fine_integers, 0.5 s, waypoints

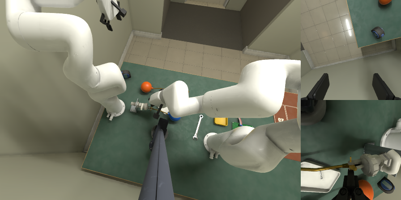R 146 92 88, -5 41 -91, -11 90 41, 0. L 477 463 289, 5 -7 -100, -99 14 -6, 89. Camera -106 20 783, 36 13 -92, 34 -94 0
14598,9241,8827,1906,-30448,-6579,0,47731,46251,28896,20509,-23676,1265,8899

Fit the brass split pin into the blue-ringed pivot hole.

19526,9822,16541,1923,-30364,-6584,4000,47733,46250,28900,20508,-23676,1265,8900
